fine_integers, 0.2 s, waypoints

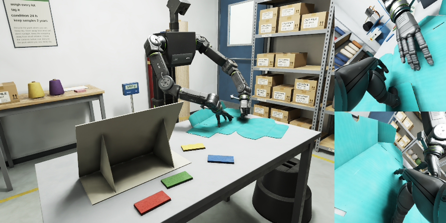R 489 -23 800, 2 5 -100, -8 100 5, 81, tips -17 -20 91, 20 108 93, -9 112 98, -17 113 90, -33 105 70. L 563 89 826, 12 -16 -98, -57 80 -20, 27, tips 13 -12 91, 13 -67 91, 5 -36 62, -8 -34 56, -18 -33 50. Base. Camera 1295 -1044 1281, -76 58 -29, 61 79 -5
48912,-2291,80031,-1269,31208,797,8060,-1662,-2026,9054,1992,10821,9312,-896,11225,9777,-1748,11279,8984,-3290,10467,7023,56298,8888,82577,-9361,29194,-2956,2724,1306,-1203,9057,1313,-6727,9098,546,-3647,6207,-824,-3376,5605,-1821,-3267,5044,0,0,0

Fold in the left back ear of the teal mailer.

48721,-2395,79069,-1234,31381,220,8060,-1499,-2001,9161,1987,10824,9308,-1097,10370,10231,-1314,11026,9202,-3308,10483,6988,55345,12644,86359,-9145,28512,-5046,2731,1325,-1140,9065,1313,-6736,9101,547,-3647,6200,-827,-3378,5613,-1807,-3270,5065,5,0,2
